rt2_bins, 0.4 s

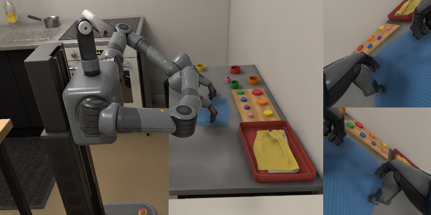R 483 143 27, 0 0 -100, 100 -10 0, 64, tips 17 7 123, 27 87 125, 6 87 124, -16 86 122. L 506 327 29, 0 0 -100, -100 9 0, 55, tips 17 -11 124, 27 -83 125, 6 -82 125, -16 -81 121. Base. Camera 353 -1098 829, -4 86 -51, 100 1 -7

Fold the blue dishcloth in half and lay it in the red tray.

0 128 128 127 128 128 128 75 128 128 128 128 128 128 128 128 128 128 128 128 130 127 128 128 128 128 76 128 128 128 128 128 128 128 128 128 128 129 129 128 128 128
